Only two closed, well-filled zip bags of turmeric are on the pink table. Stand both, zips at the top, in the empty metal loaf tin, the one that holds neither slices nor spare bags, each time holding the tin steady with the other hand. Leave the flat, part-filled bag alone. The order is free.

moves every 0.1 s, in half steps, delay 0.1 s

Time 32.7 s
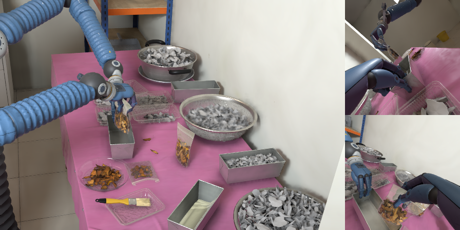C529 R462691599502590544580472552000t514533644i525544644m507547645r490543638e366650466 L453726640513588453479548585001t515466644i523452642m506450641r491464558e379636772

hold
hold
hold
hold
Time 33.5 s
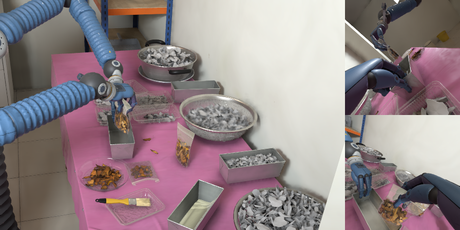C529 R462691599502590544580472552000t514533644i525544644m507547645r490543638e366650466 L453726640513588453479548585001t515466644i523452642m506450641r491464558e379636772

R492508499
R486524498500502500500
R486542496500504500500
R490554497500504500500
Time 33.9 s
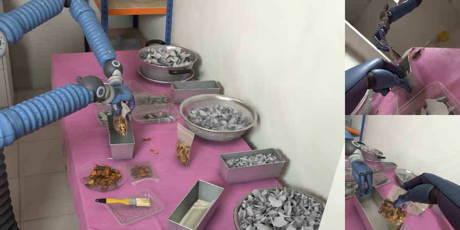C529 R461694599503590544581472552000t514533644i525544644m507547645r490543638e366651465 L453726640513588453479548585001t515466644i523452642m506450641r491464558e379636772

R494562499500504500500
R496562501
R496556501e505530507
R496546499
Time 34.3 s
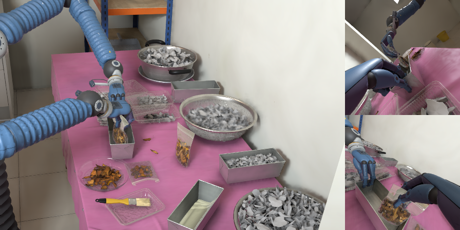C529 R460708599503590544582473550000t514533644i525544644m507547645r490543638e366657464 L453726640513588453479548585001t515466644i523452642m506450641r491464558e379636772

R496534497
R496528499
R498510500t502507500i498497497m499497496r500504500
R498500500t501497501i499507498m500506497r500509499
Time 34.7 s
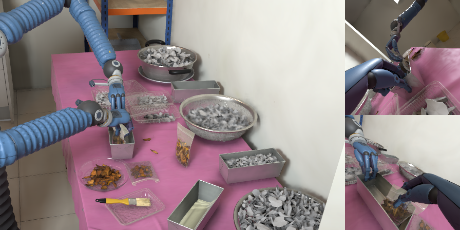C529 R460716599503590544582472550000t514533644i525544644m507547645r490543638e366662465 L453726640513588453479548585001t515466644i523452642m506449641r491464558e379636772

Rt501491501i500514499m500512497r500515500
Rt501489501i499514500m500512499r500510499
Rr500509500
Rt500497500i499503500r500504500
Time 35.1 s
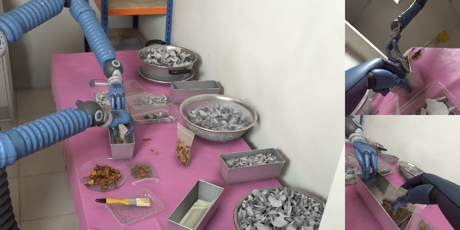C529 R460716599503590544582472550020t515524645i524559642m506559642r490557637e366662465 L453726640513588453479548585001t515466644i523452642m506450641r491464558e379636772

hold
hold
Rt500501500m500499500
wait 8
R498480500t500499500i500501500m500501500r500501500
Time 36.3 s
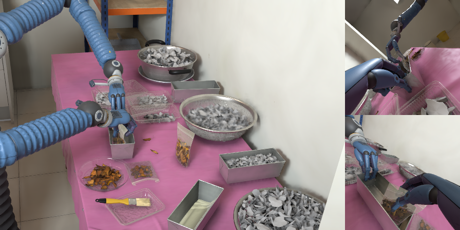C529 R460716599503590544582472550022t515523645i523560642m506560642r490560637e366662465 L453726640513588453479548585001t515466644i523452642m506450641r491464558e379636772

R498462500
R498436500r500501500
R504420499498502500500
R527414496493504495500
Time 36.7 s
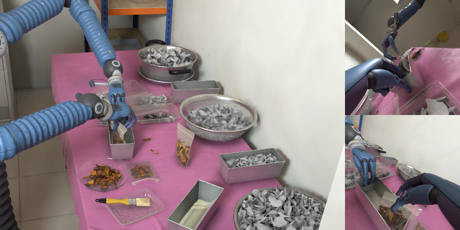C529 R460707598504590544582473550023t515522645i523561642m506560642r490561637e366658465 L453726640513588453479548585001t515466644i523452642m506450641r491464558e379636772

R553424494487504490500e521442533
R576448491484506488500e532452547
R591468489480508485500e536464556
R597480488478508485500e537470562
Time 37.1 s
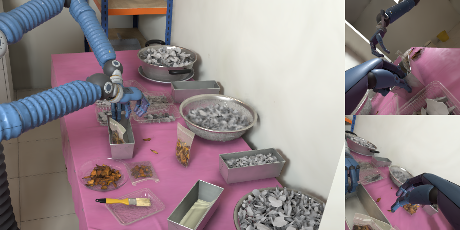C529 R474694597511593534582472549023t515522645i523561642m506560642r490561637e369646470 L453726640513588453479548585001t515466644i523452642m506449641r491464558e379636772

R598474490478510483500
R596478490479510481500 L496496499
R595482490478510483500
R597480488476510482500
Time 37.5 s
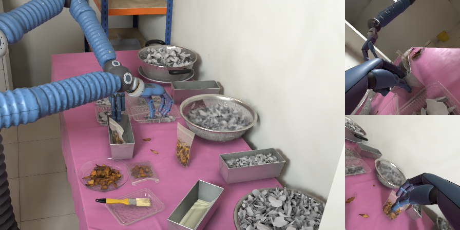C529 R496690593524595518582470549023t515522645i523561642m506560642r490561637e376639482 L453726640513588453479548585001t515466644i523452642m506450641r491464558e379636772

R598478490477508480500
R598482490477508480500e538512584
R592490491478510483500e540536585
R568520502480508485500e534550574
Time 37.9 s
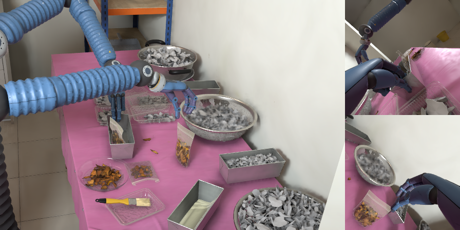C529 R518687590536593500582469549023t515522645i523561642m506560642r490561637e383637498 L453726640513588453479548585001t515466644i523452642m506450641r491464558e379636772

R540550514484506486500e530566559
R514550516489504490500e521558539
R496538512
R493518507
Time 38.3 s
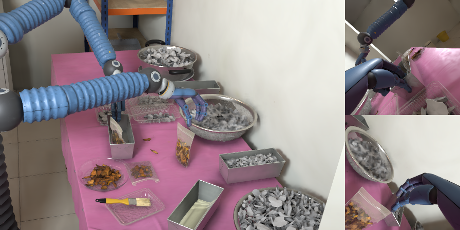C529 R527696592541590489581468549023t515522645i523561642m506560642r490561637e389647508 L453726640513588453479548585001t515466644i523452642m506450641r491464558e379636772

R495504503500500498500
hold
hold
R492510499i500499500m500499500r500499500
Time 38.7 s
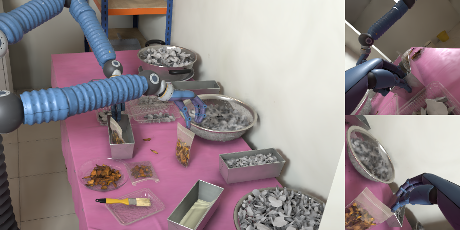C529 R526697593542590489581468549023t515522645i523561642m506560642r490561637e389649508 L453726640513588453479548585001t515466644i523452642m506450641r491464558e379636772

R486526500t500502500i500498499
R480546497t500507500i499496499m500498499
R478556497t500499500i500499500m500500499
R480554495t500498500i500501501m500501500e501558496
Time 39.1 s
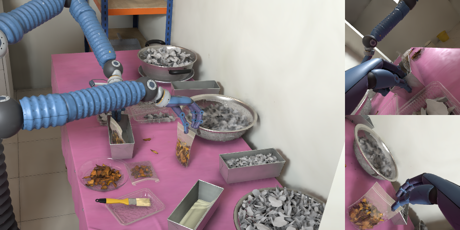C529 R524705593542590489581468549017t515526645i523558642m506559642r490560637e388652506 L453726640513588453479548585001t515466644i523452642m506450641r491464558e379636772

R485544494e499570496
R489534492i500501500e500556500 Lt503490500i499507497
R491524495
R494510499
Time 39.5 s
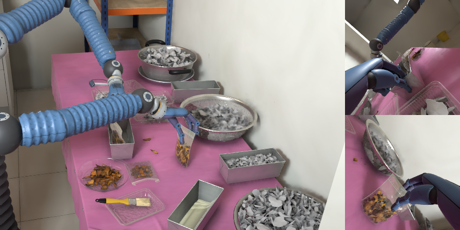C529 R521715591542590489581468549022t515523645i523560642m506560642r490560637e388663503 L453726640513588453479548585001t515466644i524452642m506450641r491464558e379636772

hold
hold
Ri500498500m500498500r500498500
Rt500504499i500495500m500495500r500495500
hold
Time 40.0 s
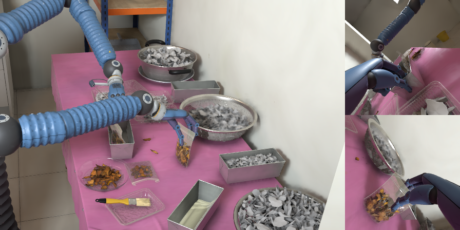C529 R521716591542590489581468549022t515523645i523559642m506560642r490560637e387664503 L453726640513588453479548585001t515466644i524452642m506450641r491464558e379636772

Rt500504500i500495500m500495500r500495500
Rt500505500i500495500m500495500r500495500
R496496499t500505500i500495500m500495500r500495500
Ri500495500m500495500r500495500
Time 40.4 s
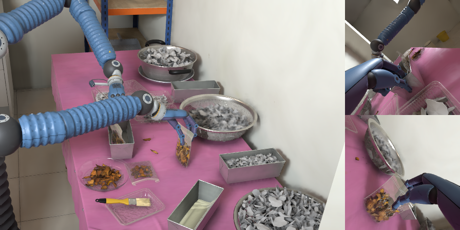C529 R521716591542590489581468549011t515528644i523553642m506553642r490553637e387664503 L453726640513588453479548585001t515466644i524452642m506450641r491464558e379636772

Rt500504500i500494500m500495500r500495500
Ri500494500m500494500r500495500
Rt500504499i500493499m500494499r500495500
Ri500494499m500494499r500495500
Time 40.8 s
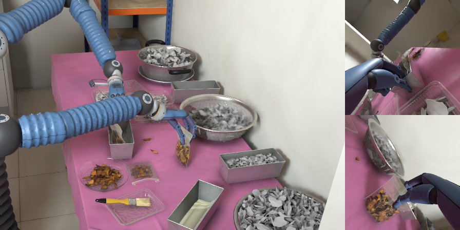C529 R521716591542590489581468549003t515530644i523547643m506548643r489547638e387664503 L453726640513588453479548585001t515466644i524452642m506449641r491464558e379636772

Rt500503500i499497498m500498499r500496500
Rt501508500i497494497m500497498
Rt501512499i497492496m499496497
Rt501513499i498492496
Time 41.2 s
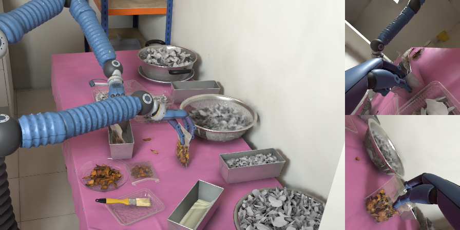C529 R521716591542590489581468549002t515529644i524546643m506545643r489543638e387664503 L453726640513588453479548585001t515466644i524452642m506449641r491464558e379635772

Ri498491496
hold
hold
Rm500494497
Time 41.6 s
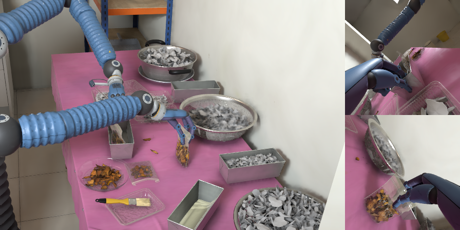C529 R521716591542590489581468549001t514530644i525546643m506547643r489542638e387664503 L453726640513588453479548585001t515466644i524452642m506449641r491464558e379635772

hold
hold
R493482495
R487464492
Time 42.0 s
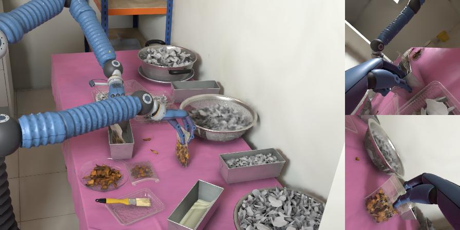C529 R521716591542590489581468549001t514530644i524546643m506547643r489542638e387664503 L453726640513588453479548585001t515466644i524452642m506449641r491464558e379635772

R483440493t500512499
R479422495
R478406501
R475400508
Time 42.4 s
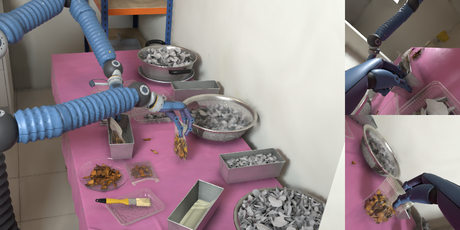C529 R518705590543590489581467549000t515531644i524546643m506546643r489542638e386658499 L453726640513588453479548585001t515466644i524452642m506449641r491464558e379635772

R463406519500498502500m500494497
R446420526i497491496
R430444536498496502500
R417466544498496502500
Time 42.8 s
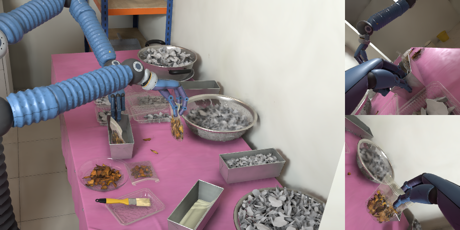C529 R510687594542590490581468550000t514532644i524546643m506547644r489542638e384645497 L453726640513588453479548585001t515466644i524452642m506449641r491464558e379636772

R412484552500496502500t502511499e498496498
R410492551500496502500m499492496
R410498551497496504500i497491496
R410498550t501511499
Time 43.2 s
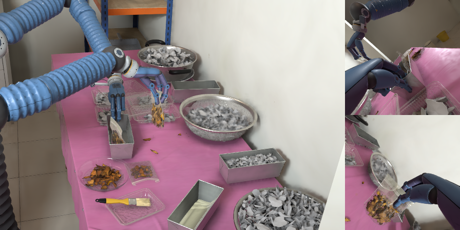C529 R492683605542590490579469552000t514533644i524545643m506547644r489542638e383642494 L453726640513588453479548585001t515466644i524452642m506449641r491464558e379636772

R409504545500496502500
R406512537500496502500
R412522522
R424528509499498504500
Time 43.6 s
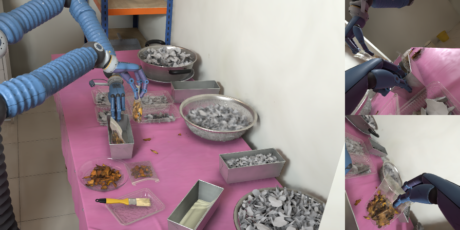C529 R473684615541591490579471555000t515533644i525545644m506546644r489542638e382640493 L453726640513588453479548585001t515466644i524452642m506449641r491464558e379636772

R443526500t500511499
R460518496i496490496m500494497
R478508497
R492500499
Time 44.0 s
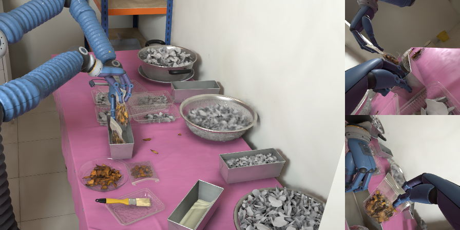C529 R461690616540591490578472555000t516532644i524546644m506545643r489542638e381642490 L453726640513588453479548585001t515466644i524452642m506449641r491464558e379636772

hold
hold
hold
hold
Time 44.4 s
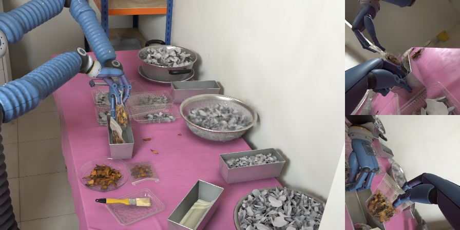C529 R460691616539591490579472555000t517533644i524546645m506544643r489542638e381642490 L453726640513588453479548585001t515466644i524452642m506449641r491464558e379636772

hold
hold
hold
hold
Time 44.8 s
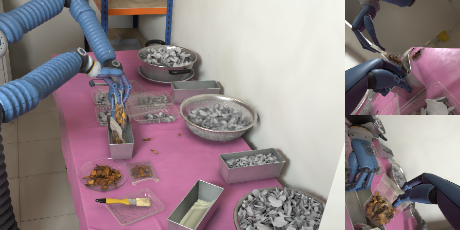C529 R460691616539591490579472555000t517532644i524546644m506544643r489542638e381642490 L453726640513588453479548585001t515466644i524452642m506449641r491464558e379636772

hold
hold
hold
hold
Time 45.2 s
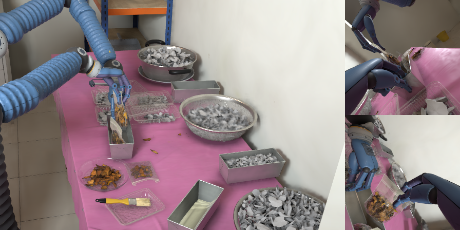C529 R460691616539591490579472555000t515532644i524545644m506545643r489542638e381642490 L453726640513588453479548585001t515466644i524452642m506449641r491464558e379636772

hold
hold
hold
hold
